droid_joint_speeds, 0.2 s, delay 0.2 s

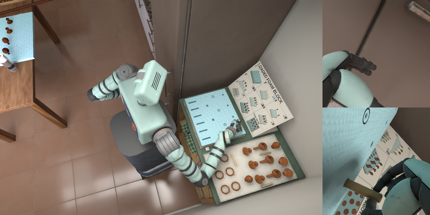R joints 19 48 -24 107 28 -38 -27, 559 -278 923, 80 -35 -49, 42 91 3, 6, tips 15 25 90, 15 51 92, 6 37 55. L joints -57 17 0 109 6 0 -6, 83 384 692, 17 29 -94, -98 8 -16, 81, tips 13 10 103, 18 -89 104, 3 -90 105. Torso joints 286. Base. Camera -73 -481 2216, 15 39 -91, 90 -43 -3

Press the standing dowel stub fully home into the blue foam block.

[0.02, 0.03, 0.01, 0.04, 0.04, -0.04, 0.02, 0.90, -0.005, 0.004, 0.000, 0.000, 0.000, 0.000, 0.000, 0.000, 0.016, 0.00, 0.00, 0.00, 0.00, 0.00, 0.00, 0.00, 0.00, 0.000, 0.000, 0.000, 0.000, 0.000, 0.000, 0.000, 0.000, 0.000, 0.000, 0.000, 0.000, 0.00]
